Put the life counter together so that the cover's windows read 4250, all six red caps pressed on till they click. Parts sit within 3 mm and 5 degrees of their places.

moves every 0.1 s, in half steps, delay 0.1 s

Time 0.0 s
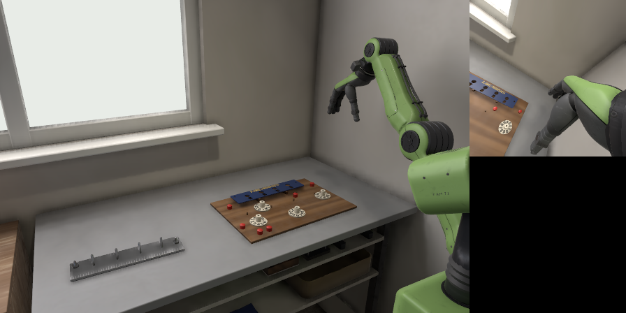C520 R585560517500600500459500591096t515488623i521606624m504606625r487607622e611560444

hold
Rm500498500
Ri498500500m500481499r500489501
Ri496500500m500456485r500458494
Ri495500500m502444462r502436467
Rm502457456r503448447
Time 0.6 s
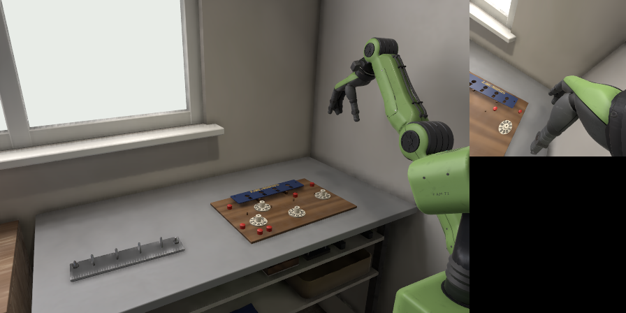C520 R585560517500600500459500591081t515488623i518606624m504563610r488564615e611560444

Ri498500500m502481468r502476456
Rr501496478
Rm500499494r500499493
Rt500501500i499499500m500500495r500500495
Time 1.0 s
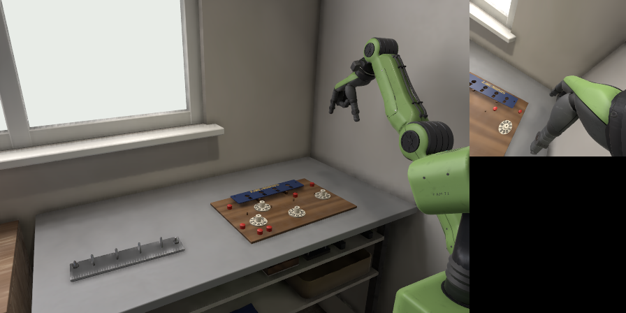C520 R585560517500600500459500591072t515488623i516605624m506543578r490540570e611560444

R486504507504500502500t500509501i499491501
R467510516508502501500t500512501i500489501e474538526
R447522523514502502500t500515501i500485501
R431536529517502505500t500513500i500487500
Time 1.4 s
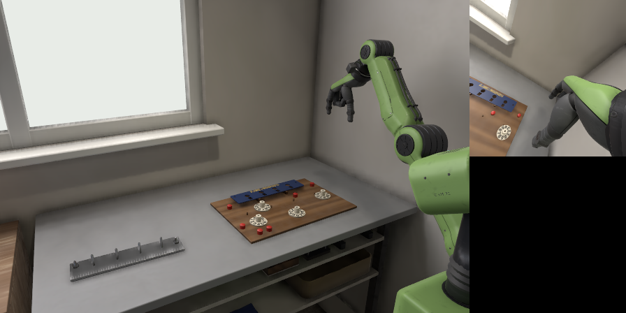C520 R580561519499600504460496592057t515497624i515595625m506544574r490540566e609563445

R428542522517502507500t500513500i500487500
R431540508516500509500t500514500i500488500
R444538500514498508500t500513500i500488500
R460530498510498507500t500511500i500488500
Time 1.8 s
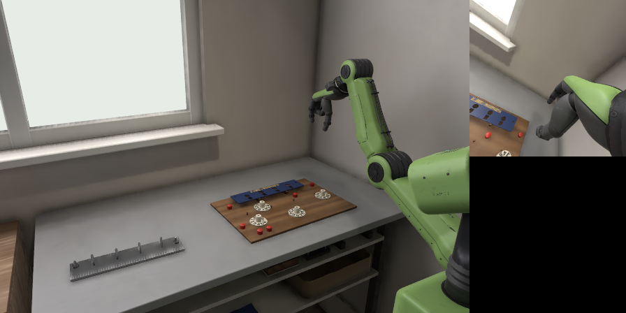C520 R566570523494598516461483590033t515514624i515579625m506544574r490540566e598583455

R477518497t500509500i500495500
R491506496501500503500t500503500i500495500
Rt500502500i500497500
Rt500502499i500496499
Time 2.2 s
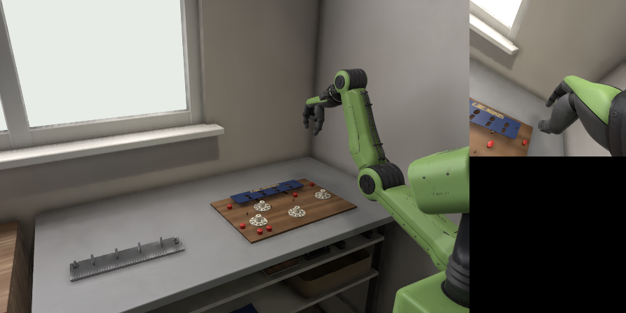C520 R562573523491598520461478590019t515523624i515570625m506543574r490540566e594592457

Rt500499500i500499500
R500500500t500504499i500495499r500500499
Rt501513497i502487497m500500497r500500497
Rt502521494i503479493
Rt500500501i500501500m500500501r500500501
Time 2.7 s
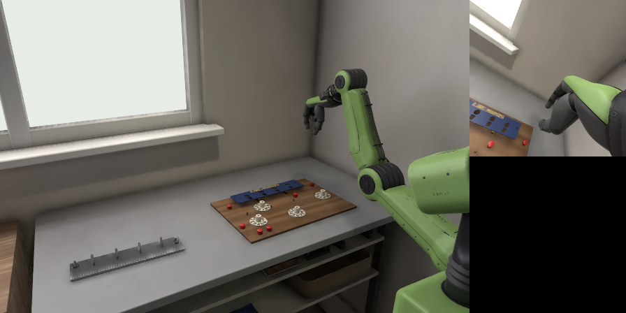C520 R562573523491598520461479590006t516531623i517561623m506543573r490540565e594592457

Rt499490503i498512503
hold
Re496506509
Re496508509
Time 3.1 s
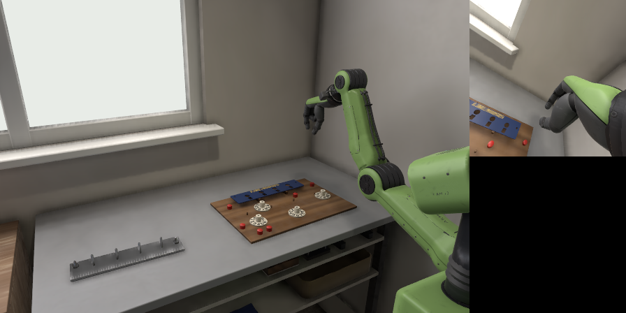C520 R562573523491598520461479590013t515527624i516566625m506543574r490540566e594592457

Re496508509
Re496508509
Re496508509
Re496508509
Re496508509
Re496508509
Re496508509
Re496508509
Re496508509
Re496508509
Re496508509
Re496508509
Re496508509
Re496508509
Re496508509
Re496508509
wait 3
R500496500
R500492500e500492500
R500484500e500486500
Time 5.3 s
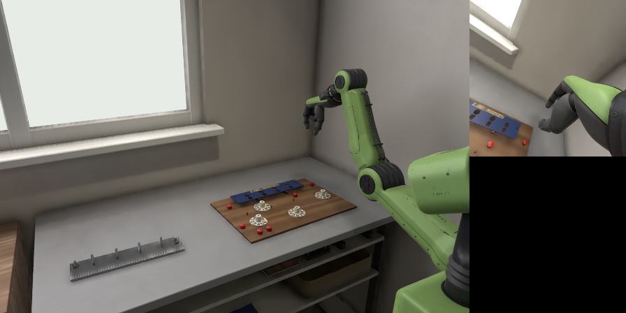C520 R562573523491598520461479590016t515525624i515568625m506543574r490540566e594591456

R500478500e499478502
R500472500e500472500
R500466500e500466500
R500458500e500458500
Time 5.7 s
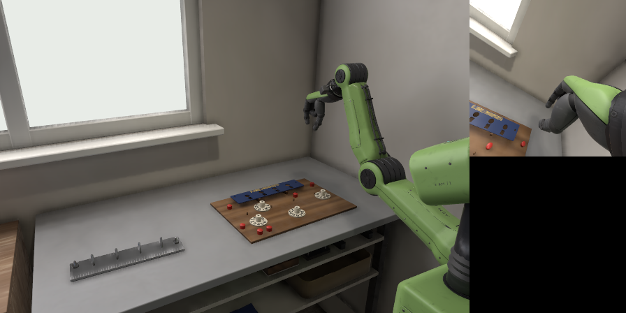C520 R562568523491598520461479590016t515525624i515568625m506543574r490540566e594585456

R500452500e500452500
R500448500e501448498
R500446500e502444496
R501452498e501452498
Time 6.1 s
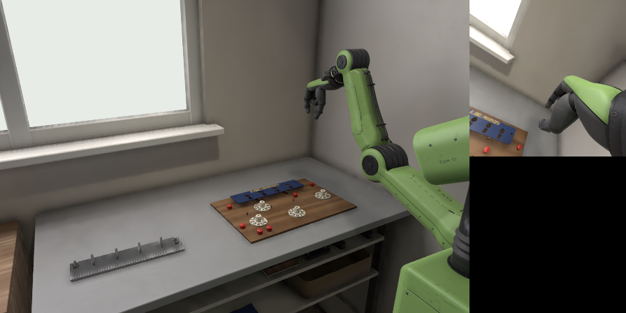C520 R562557523491598520461479590016t515525624i515568625m506543574r490540566e595574456

R501458498e500460500
R500462500e500462500
R499462502e500462500
R500460500e500460500
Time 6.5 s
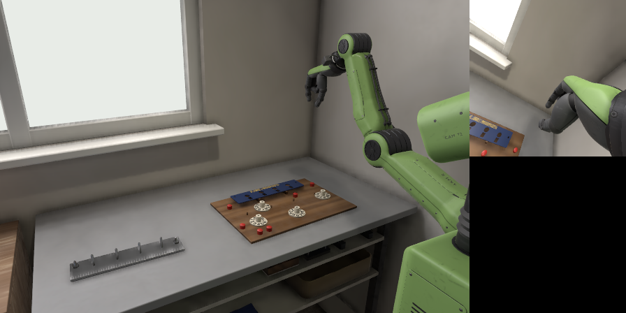C520 R562548523491598520461479590016t515525624i515568625m506543574r490540566e595565456

R500460500e500460500
R500462500e500462500
R500462500e500462500
R500460500e500462500
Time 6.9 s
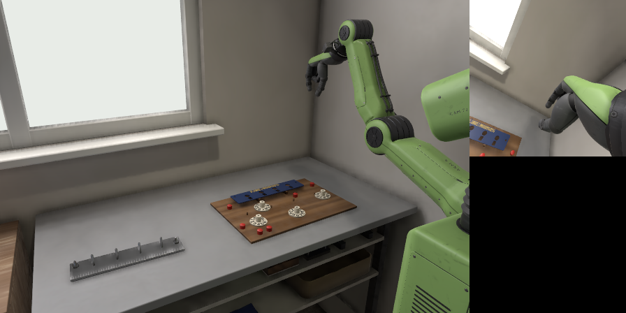C520 R562541523491598520461479590016t515525624i515568625m506543574r490540566e595559456

R500460500e499462502
R500458500e499458502
R500458500e500460500
R500454500e500454500
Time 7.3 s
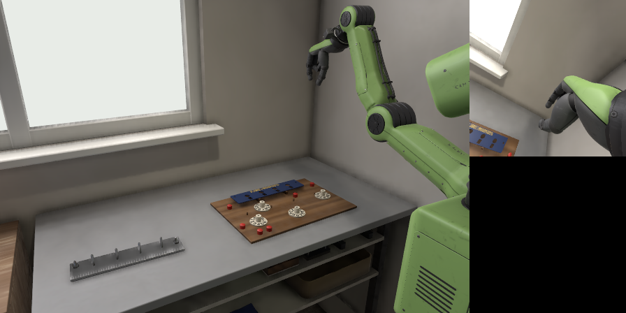C520 R562531523491598520461479590016t515525624i515568625m506543574r490540566e595548456

R498456499e500458500
R498454499e500456500
R500454500e500454500
R500454500e500456500
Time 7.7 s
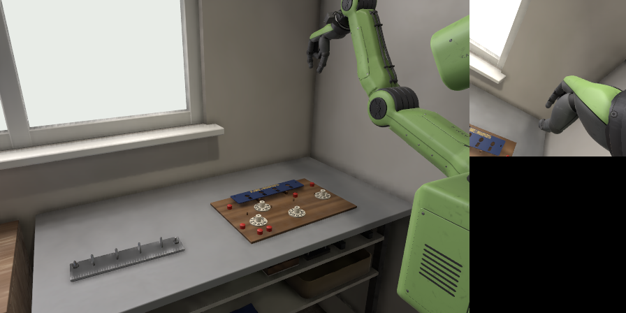C520 R562521523491598520461479590016t515525624i515568625m506543574r490540566e594538456

R501454498e500456500
R500454500e500454500
R500456500e500456500
R500456500e500456500
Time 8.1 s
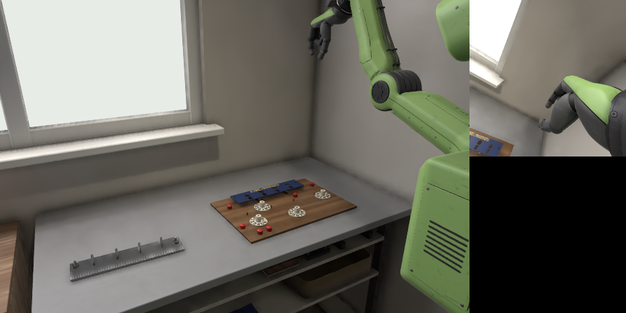C520 R562512523491598520461479590016t515525624i515568625m506543574r490540566e595529456

R500460500e500460500
R500460500e500462500
R500460500e500460500
R500460500e500462500
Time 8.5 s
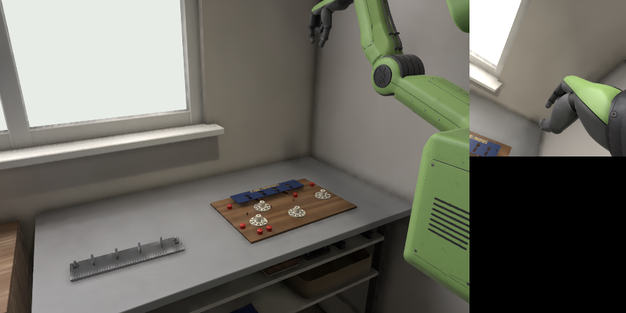C520 R562503523491598520461479590016t515525624i515568625m506543574r490540566e595520456

R500460500e500462500
R500460500e500460500
R500460500e500460500
R500458500e500458500
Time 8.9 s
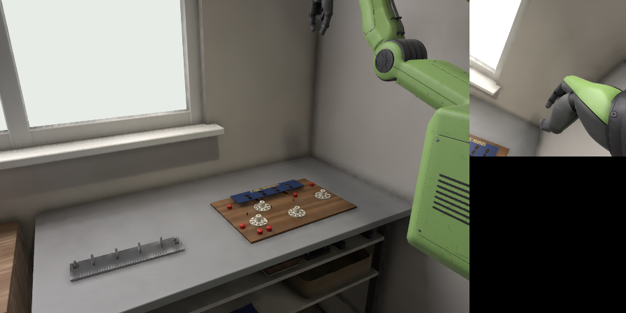C520 R562496523491598520461479590016t515525624i515568625m506543574r490540566e595514456

R500458500e500458500
R500458500e500460500
R500458500e500458500
R501460498e500460500
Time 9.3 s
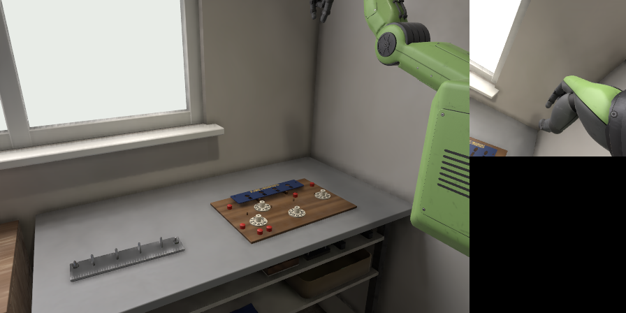C520 R562487523491598520461479590016t515525624i515568625m506543574r490540566e595505456

R499464497e500464500
R498466499e500466500
R500466500e499468502
R500470500e498474506
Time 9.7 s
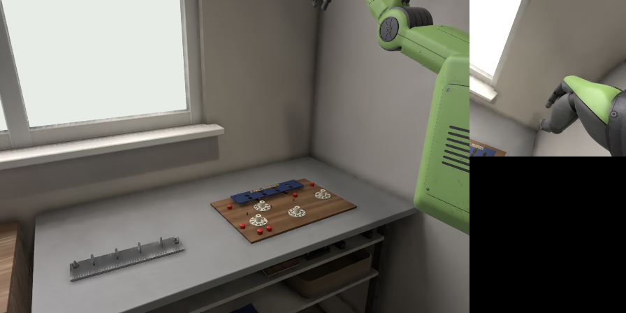C520 R562479523491598520461479590016t515525624i515568625m506543574r490540566e595497456

R500478500e498482506
R500488500
R500494500
hold
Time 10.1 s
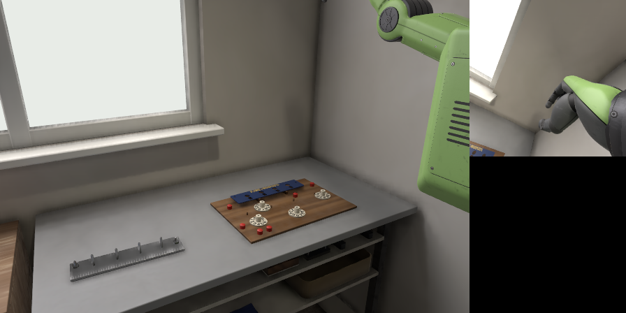C520 R562474523491598520461479590016t515525624i515568625m506543574r490540566e594493457

R500496500
hold
hold
R499504502
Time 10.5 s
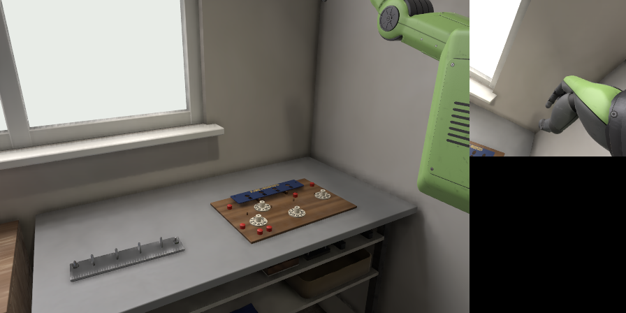C520 R562474523491598520461479590016t515525624i515568625m506543574r490540566e594492456

R495530513498500499500
R492560525498502499500
R490588535496502500500
R491602537494502499500
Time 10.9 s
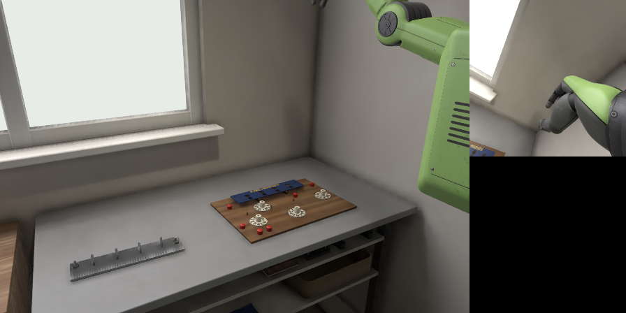C520 R561482526492598519462479590016t515525624i515568625m506543574r490540566e594501459

R492608534494502498500
R495608528496502498500
R494610524496502500500
R496612520496502500500
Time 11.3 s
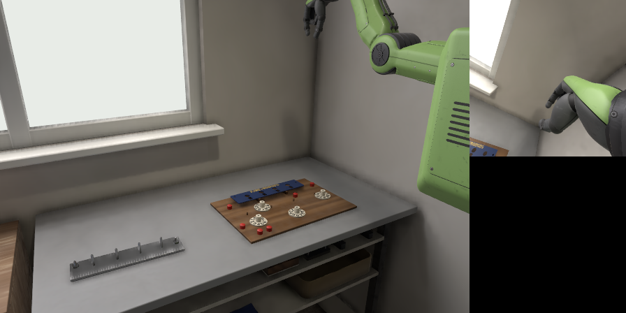C520 R559505533493599515463483591016t515525624i515568625m506543574r490540566e594518460

R498612514496502498500
R502612512496502498500
R504612506494502498500
R506612502494502498500
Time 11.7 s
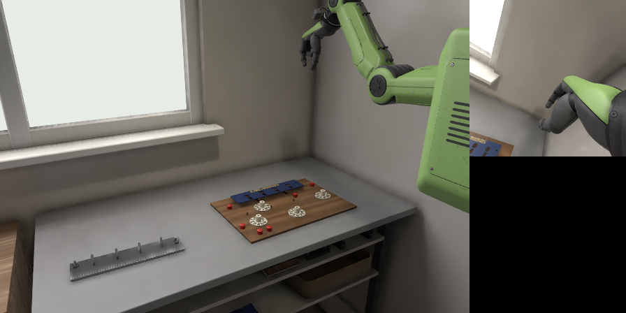C520 R559529536494599512465486593016t515525624i515568625m506543574r490540566e595536459

R507612499496502498500
R509612493496502498500
R510612487494502498500
R511610483494502498500
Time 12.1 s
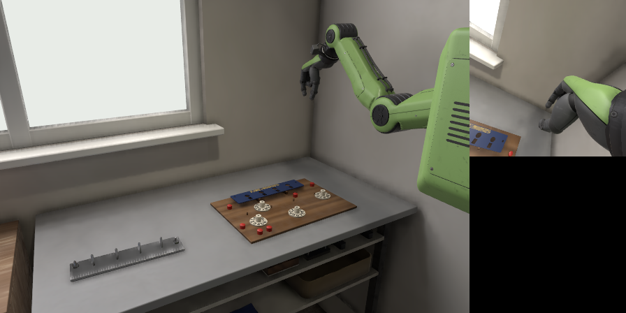C520 R560550535495599509466490593016t515525624i515568625m506543574r490540566e597548455

R515608480496502498500
R517608475496502498500
R520608469494502498500
R520606467494502498500
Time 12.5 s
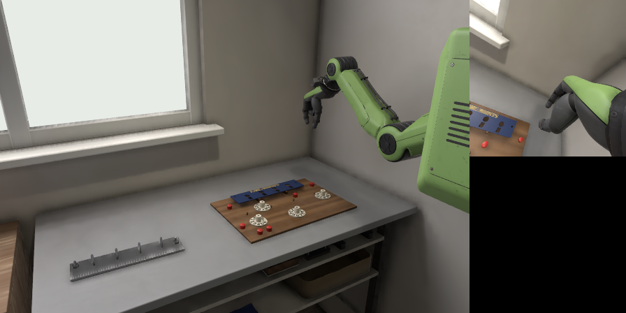C520 R563574531497600506467493594016t515525624i515568625m506543574r490540566e601564448

R522604464494502498500
R522602457496502498500
R524598454496502498500
R525590452494500498500
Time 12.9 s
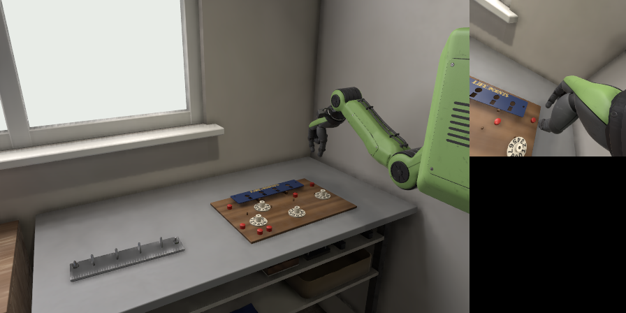C520 R568596523498600503468497595016t515525624i515568625m506543574r490540566e606578438

R521570461
R514548471498500499500
R509524484
R502508494498500499500
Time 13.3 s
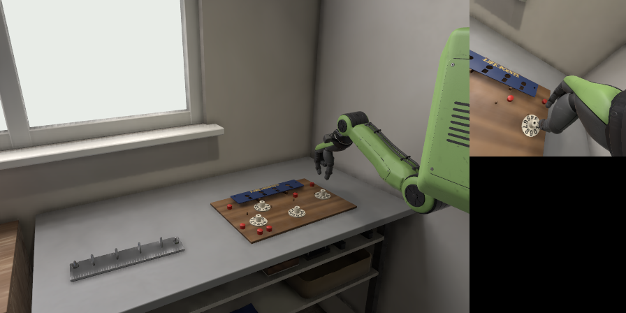C520 R573611514500600501469499595016t515525624i515568625m506543574r490540566e611587429

hold
hold
hold
hold
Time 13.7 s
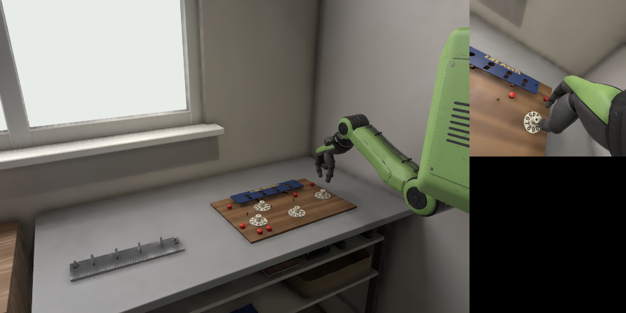C520 R573612514500600500469500595016t515525624i515568625m506543574r490540566e611587428

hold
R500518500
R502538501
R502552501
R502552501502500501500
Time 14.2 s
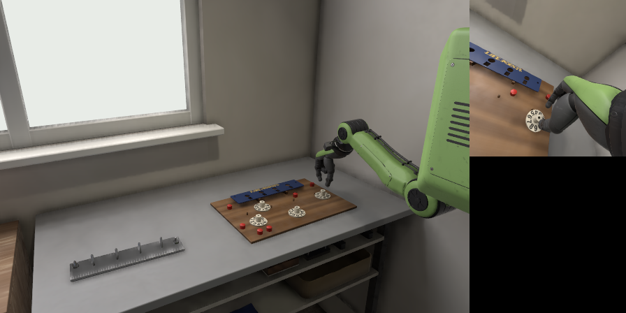C520 R573619514500600500469500595016t515525624i515568625m506543574r490540566e612588427

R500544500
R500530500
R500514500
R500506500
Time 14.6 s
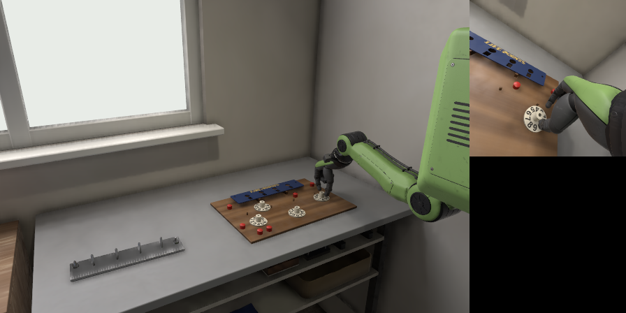C520 R573626514500600500469500595016t515525625i515568625m506543574r490540566e612589426

hold
hold
R500472500
R499448497
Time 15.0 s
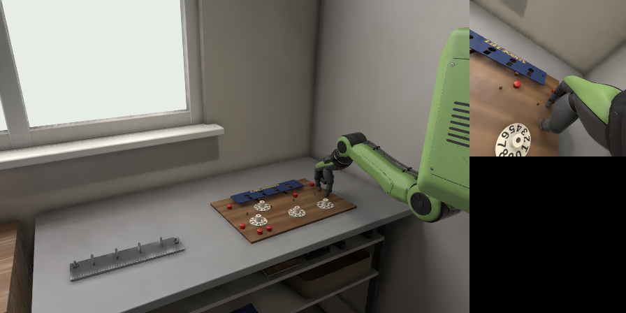C520 R573626514500600500469500595016t515525625i515568625m506543574r490540566e613589425

R494440482500496500500
R490450463498494499500
R489472459498492499500
R491494466500492500500
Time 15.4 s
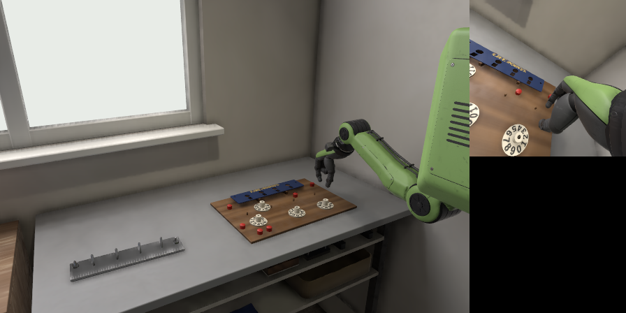C520 R572614508500600500465500594016t515525625i515568625m506543574r490540566e611590424

R493502480
R497500492
hold
hold
hold
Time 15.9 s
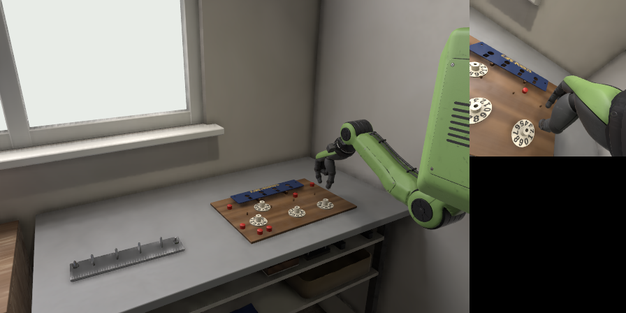C520 R571614505500600500463499593016t515525625i515568625m506543574r490540566e611591421

R498500480500496500500
R499502461498494499500
R500502454498494499500
R500500463500494500500
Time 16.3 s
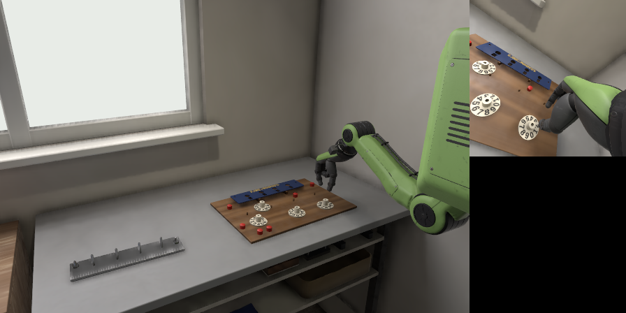C520 R571614499500600500460500592016t515525625i515568625m506543574r490540566e611594417

R500500480
hold
hold
hold
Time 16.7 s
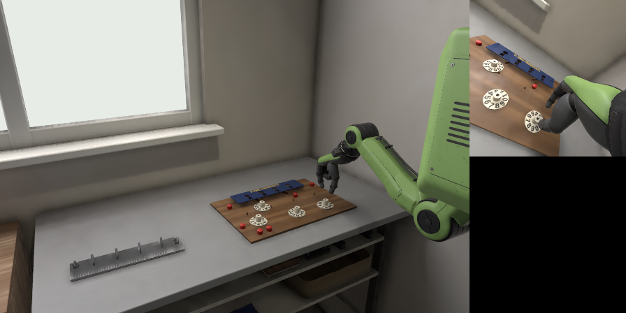C520 R571614497500600500459500591016t515525625i515568625m506543574r490540566e612594415

hold
R500516500
R500532500
R500544500
R500544500
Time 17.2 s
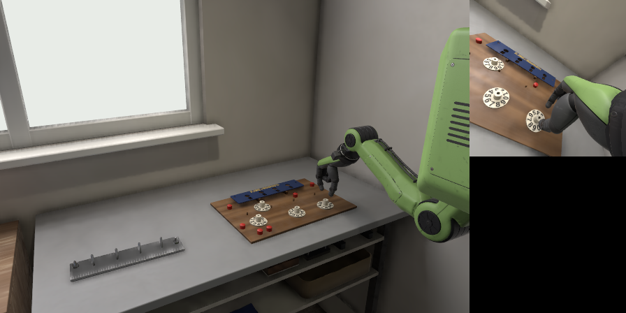C520 R571618497500600500459500591016t515525625i515568625m506543574r490540566e612595414

R500536500
R500526500
R500514500
hold
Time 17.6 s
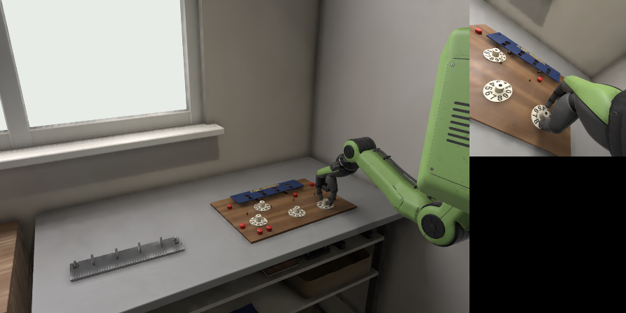C520 R571625497500600500459500591016t515525625i515568625m506543574r490540566e613596412

hold
Rt500505500i500497500
Rt500506500
Rt500506500i500496500
Rt500505500i500496500
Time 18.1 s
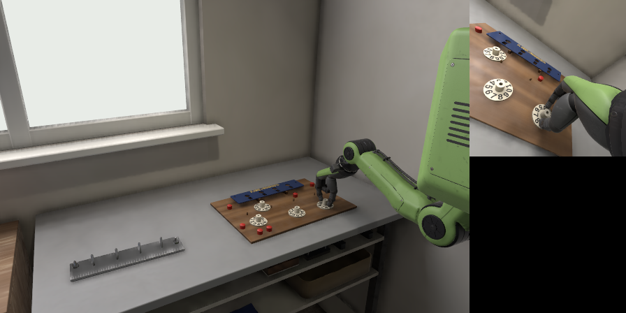C520 R571626497500600500459500591010t515529625i516566625m506543574r490540566e613596412

Rt500505500i500496500
Rt500505500i500496500
Rt500505500i500496500
Rt500502499i500499499
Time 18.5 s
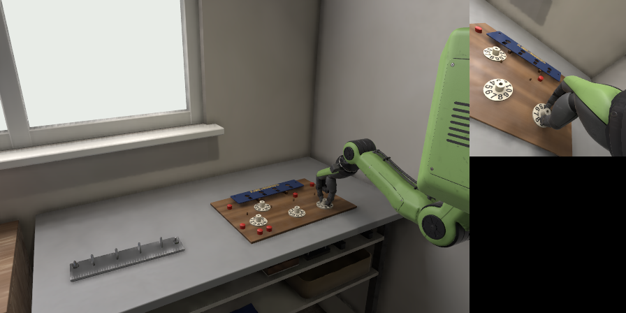C520 R571626497500600500459500591004t515534625i516563625m506543574r490540566e613596412

Rt500506498i500495498m500500498r500500498
Rm500500497r500500497
R500496500i500494499
R500478500i501494499m500500497r500500497
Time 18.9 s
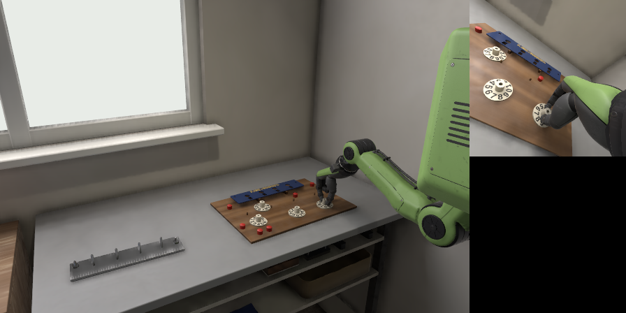C520 R571626497500600500459500591003t515535624i515562625m506544572r490540564e613596412

R499456502m500500497r500500497
R489444517m500500497
R477446534498498499500m500500497r500501498
R466468551498496499500
